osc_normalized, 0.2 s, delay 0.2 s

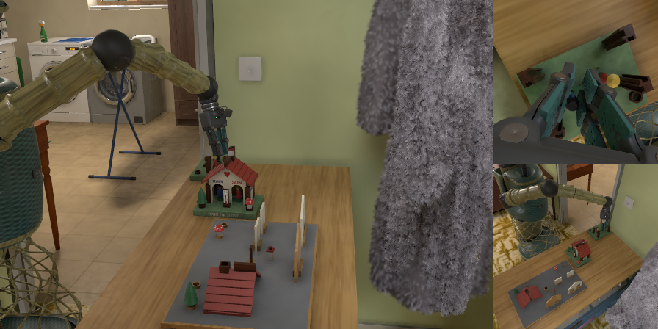R 755 281 877, 21 -23 -95, -74 -67 0, 14. Camera 900 -1571 1469, -3 94 -33, 100 2 -2

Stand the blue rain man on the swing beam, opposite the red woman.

[0.001, 0.000, -0.029, 0.000, 0.000, 0.000, 0.85]
